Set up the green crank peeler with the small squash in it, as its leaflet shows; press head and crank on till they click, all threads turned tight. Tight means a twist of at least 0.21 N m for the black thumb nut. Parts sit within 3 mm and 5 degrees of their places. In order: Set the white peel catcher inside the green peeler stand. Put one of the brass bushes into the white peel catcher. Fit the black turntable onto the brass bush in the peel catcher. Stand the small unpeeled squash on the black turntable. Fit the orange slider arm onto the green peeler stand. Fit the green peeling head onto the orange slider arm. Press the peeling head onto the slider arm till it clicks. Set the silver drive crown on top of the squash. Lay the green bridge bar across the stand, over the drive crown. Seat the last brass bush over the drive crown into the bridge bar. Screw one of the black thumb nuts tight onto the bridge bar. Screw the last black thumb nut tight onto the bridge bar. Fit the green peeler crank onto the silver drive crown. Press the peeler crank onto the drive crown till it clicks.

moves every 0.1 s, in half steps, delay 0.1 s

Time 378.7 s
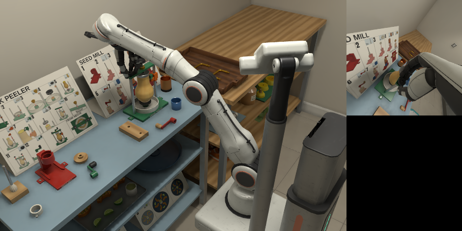C536 R443687585499600502550498587035t519538676i534594678m509594677r486559583l469558575e515659501

Rr500499505
Rm500500501r500500503l500500502
Rr500500503l501500502
Rr500500503l501500502
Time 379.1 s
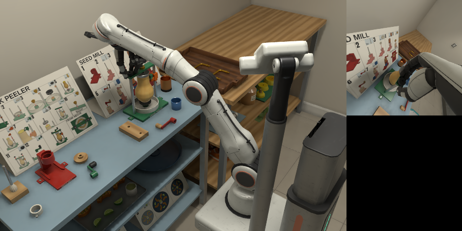C536 R443687585499600502550498587037t521537676i534595678m509595678r486557591l469556581e515659501

Rl501500502
R501498498500496500500t500498500i500502500m500503500l500500502
R501496498500490500500l500499502
R503496500500480500500m500504500
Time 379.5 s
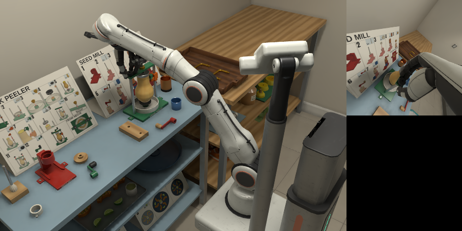C536 R443687585500600502548498588039t521536676i534596678m509596678r486557593l470556583e515659501

R504496501500470500500m500501500
R504496501500460503500
R503496500500456503500m500499500
R504494501502452504500
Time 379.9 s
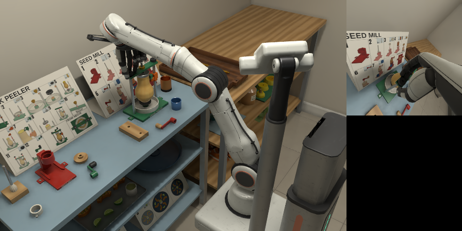C536 R443687585500600501524499597041t521536676i534597678m509598678r486557593l469555584e522654497

R504496501502448504500
R504494498500448503500
R503496500500446503500
R503496502502448504500
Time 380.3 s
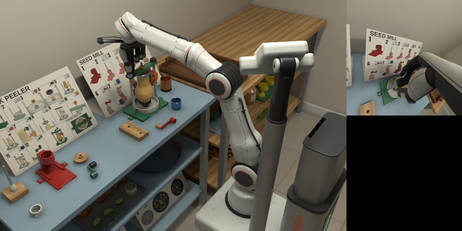C536 R443687585500600500486500599041t521536676i534597678m509597678r486557593l469555584e533648493

R504494501502452504500
R504496501502458504500
R504496501500460503500
R503496500500462503500
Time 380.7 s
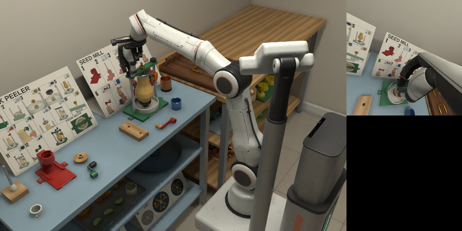C536 R443687585499600500448499586041t521536676i534597678m509597678r486557593l469555584e540646491

R502494501500464503500
R504496501500466503500
R504498501500466503500
R503498500500468503500
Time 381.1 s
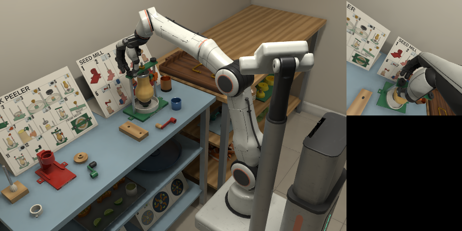C536 R444687585498600500430499571041t521536676i534597678m509597678r486557593l469555584e541646492

R502498501499468502500
R502498501499466502500
R503498500499466502500
R503498500500470500500
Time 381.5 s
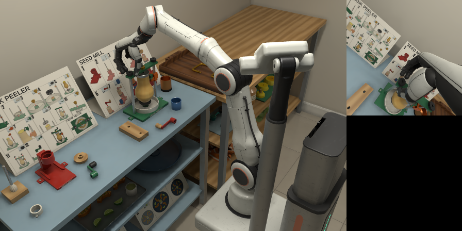C536 R443687585498600499412498548041t521536676i534597678m509597678r486557593l469555584e540647497

R503498500500478500500
R503500500499486502500t500504500i500496500m500495500
R503502500
R503504500i500496500m500495500
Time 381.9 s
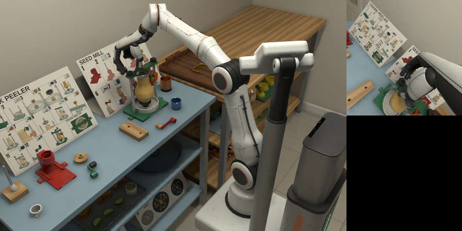C536 R444687585498600499407498537037t521537676i534595678m509595678r486557593l469555584e539648499

Rt500503500i500496500m500495500
R501498498500500500500i500496500m500495500
Rt500503500i500496500m500495500
Rt500503500i500496500m500495500
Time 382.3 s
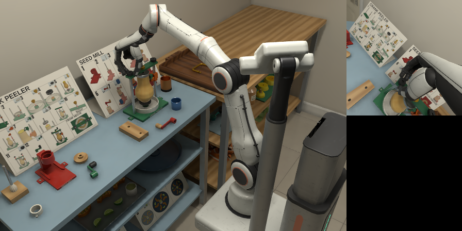C536 R443688585498600498407498537028t521541676i534590678m509589678r486557593l469555584e539648499

Rt500503500i500496500m500499500
R504498498t500503500i500495500
Rt500499500i499500500m500498499
Rt501513497i499494498m499491497r500500498l501500499
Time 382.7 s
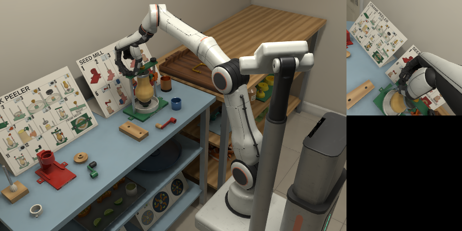C536 R443688585498600499407498537023t521544676i534587678m509588678r486557593l469555584e539648500

Rt503527491i498486495m499484494r500500496l501501496
Rt504538485i497480493m499479491r500500496
Rt503534487i497483494m499482492r500500496l501501496
Rt502527490i497486495m499484493r500500496l501501497
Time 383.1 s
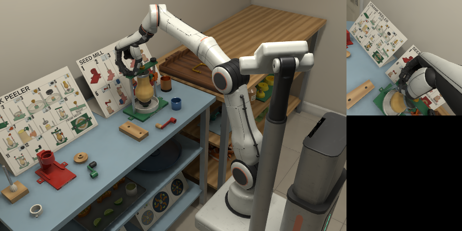C536 R444688585498600499407498537018t522546676i534586678m509586678r486557590l470556581e539648499

Rt502525492m499485494r500500496l501501497
Rr500501496l500501497
Rr499501496l500500497
Rm500485493r499501496l500501497
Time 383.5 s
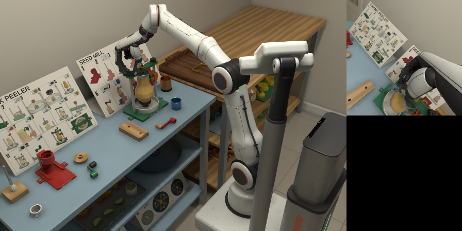C536 R443688585498600499407498537018t521546676i534586678m508585678r486557585l470558577e539648499

hold
R503498500500506500500r500501497l500501497
R501498498500516500500t503528490m499484493r500502498l500501498
R502498497500530500500t502526491i497487496m499485493
